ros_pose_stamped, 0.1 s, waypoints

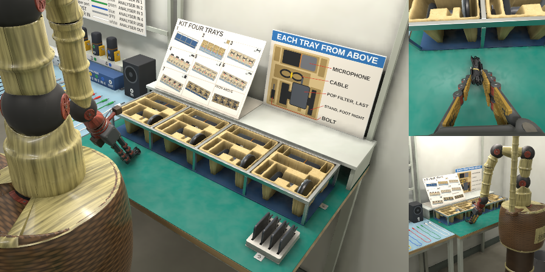R 418 196 26, 52 1 -85, 1 -100 0, 30. Base. Camera -349 -710 825, 69 50 -52, 61 -79 4
pose: {position: {x: 0.4175, y: 0.1961, z: 0.0256}, orientation: {x: -0.963, y: -0.006, z: -0.269, w: 0.003}}
gripper: {position: 0.0300}
base: {forward: 0.0000, left: 0.0000, turn_left: 0.000}

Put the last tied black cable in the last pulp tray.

pose: {position: {x: 0.4184, y: 0.1954, z: 0.0559}, orientation: {x: -0.964, y: 0.057, z: -0.260, w: -0.014}}
gripper: {position: 0.0003}
base: {forward: 0.0002, left: -0.0001, turn_left: 0.000}
